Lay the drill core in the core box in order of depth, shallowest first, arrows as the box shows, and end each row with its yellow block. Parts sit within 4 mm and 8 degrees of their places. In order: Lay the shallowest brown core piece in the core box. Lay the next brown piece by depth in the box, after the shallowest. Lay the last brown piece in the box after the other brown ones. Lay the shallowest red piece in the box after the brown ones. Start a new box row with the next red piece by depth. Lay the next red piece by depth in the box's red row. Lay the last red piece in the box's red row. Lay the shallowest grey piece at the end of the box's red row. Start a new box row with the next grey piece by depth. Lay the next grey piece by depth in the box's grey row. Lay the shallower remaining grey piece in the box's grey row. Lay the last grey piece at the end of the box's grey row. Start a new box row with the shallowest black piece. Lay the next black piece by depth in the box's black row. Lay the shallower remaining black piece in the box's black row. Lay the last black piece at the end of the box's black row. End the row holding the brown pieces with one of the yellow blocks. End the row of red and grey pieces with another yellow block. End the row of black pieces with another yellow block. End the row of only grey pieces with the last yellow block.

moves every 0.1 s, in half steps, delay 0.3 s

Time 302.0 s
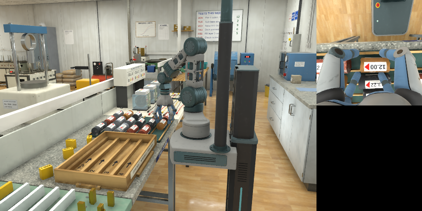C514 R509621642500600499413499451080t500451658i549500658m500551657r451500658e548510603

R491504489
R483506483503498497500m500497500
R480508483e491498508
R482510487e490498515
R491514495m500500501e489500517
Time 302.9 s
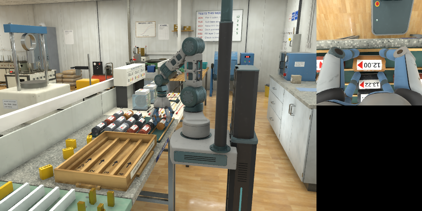C514 R504624638501600501413501450077t500451658i549500658m500548657r450500658e545510605

hold
Rt500505500i494500500m500495500r505500500
hold
Rt500506500m500495500r506500500
Rt500506500i494500500m500501500r500500499
Rt500506500i494500500r499500500
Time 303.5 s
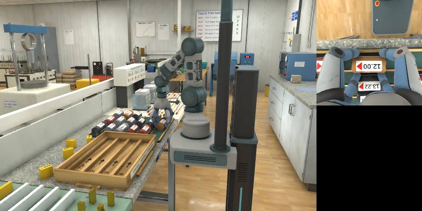C514 R504625638500600501413501450077t500452658i548500658m500548658r451500658e545510606

Rt500501500i494500500
Rt500508498i488500497m500485497r515500497
Rt500518493i474500489m500467489r532500489
Rt500527488i461500480m500455480r545500480
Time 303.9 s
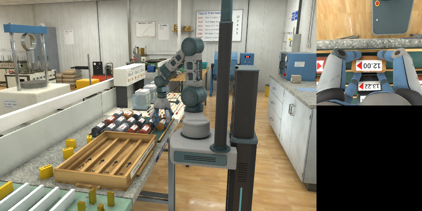C514 R504625638500600501413501450068t500459658i542500658m500547658r453500658e545510606

Rt500526488i460500479
R500496500
R500484500t500524490i462501481
R498462499i463501481r541501481e532500490
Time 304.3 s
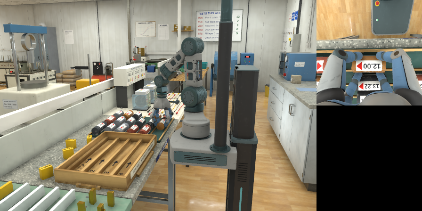C514 R504625638500600501413501450060t500463656i538500657m500542657r458500657e545510606

R495436496e548500483
R490422481e551500478
R469428453e540502481
R453448426
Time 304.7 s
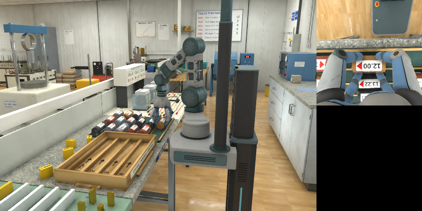C514 R504622638501600501413501450058t500464656i537500657m500542657r458500657e548510604

R445474411500498503500
R440490407
R440498404
R438498403497500503500t500523491i463501481m499460481r540501481
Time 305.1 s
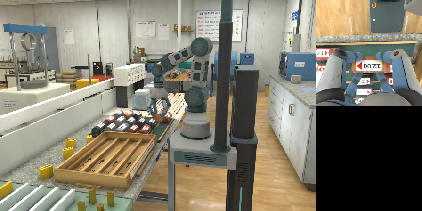C514 R499607629500600501413501450058t500464656i537500657m500541657r459500657e557510600

R440498404499500504500i463501481m499460481r540501481
R443498404i463501481m499460481r540501481
R440500404500500503500i463502481m499460481r540502481
R440498404i463502481m498460481r540502481
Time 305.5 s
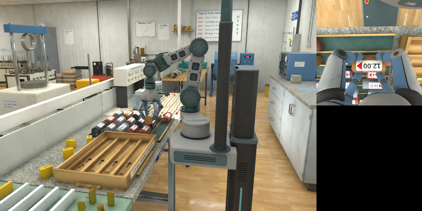C514 R487607611499600502413500450058t500464656i537500657m500541657r459500657e552511603

R440498404499498504500i463502481m498460481r540502481
R441498405i463502481m498460481r540502481
R441498405i463502481m498460480r540502480
R441498405500500503500i463502481m498460480r540502480
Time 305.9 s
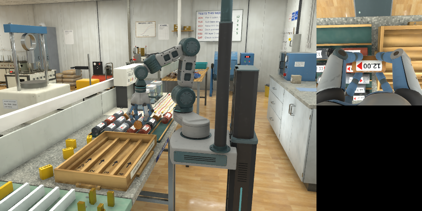C514 R474607591497600502413499450058t500464656i537500657m500541657r459500657e538510603

R441498405i463502481m498460480r540502480
R441496405499498504500i463502481m498460481r540502481
R441496405i463502481m498460481r540502481e434514449
R443498407t500522491i463502481m498460481r540502481
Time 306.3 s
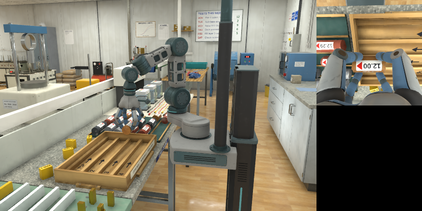C514 R461607571496600502414498450058t500464656i537500657m500541657r459500657e521510596

R444498408500500503500i463502481m498460480r540502480
R440498404499500504500i463502481m498460480r540502480
R441498403499500504500i463502481m498460480r540502480
R443498407i463502481m498460480r540502480
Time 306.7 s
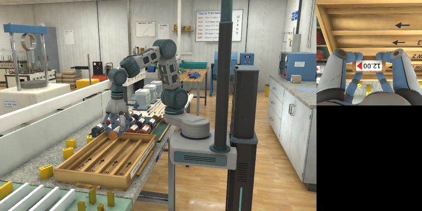C514 R448607550494600503414496449058t500464656i537500657m500541657r459500657e505513584

R443498407502498504500i463502481m498460480r540502480
R441498405500498506500i463502481m498460480r540502480
R441496405i463502481m498460480r540502480
R442498408499500504500i463502481m498460480r540502480
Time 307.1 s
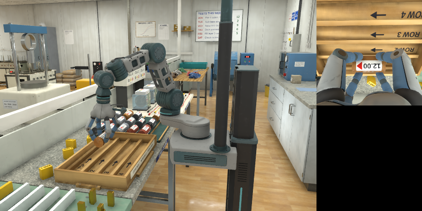C514 R434607527493600503414495449058t500464656i537500657m500541657r459500657e491517568

R443504409i463502481m498460480r540502480
R451512422i463502481m498460480r540502480e456544428
R466522445500500503500i463502481m498460480r540502480e470538448
R481522470i463503481m497460480r540502480
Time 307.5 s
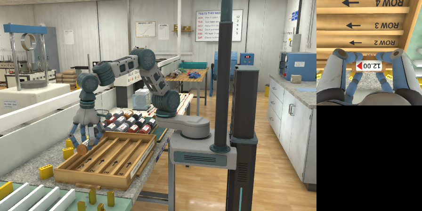C514 R421607507490599503414493449058t500464656i537500657m500541657r459500657e479524551

R492510488i463503481m497460480r540503480
Ri463503481m497459479r541503480
Ri463503481m497459479r541503480
Ri463503481m497459480r541503480
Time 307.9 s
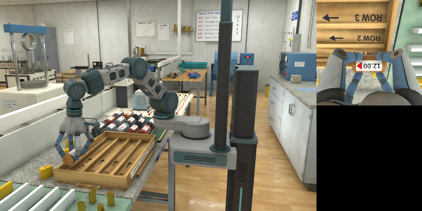C514 R413611494490599504414493449058t500464656i537500657m500541657r459500657e472532539

Rt500522492i463503481m497459480r541503480
R502498501i463503481m497459480r541503480
R504512498500498503500i463503482m497459480r541503480
R504532495i463503482m497459480r540503480
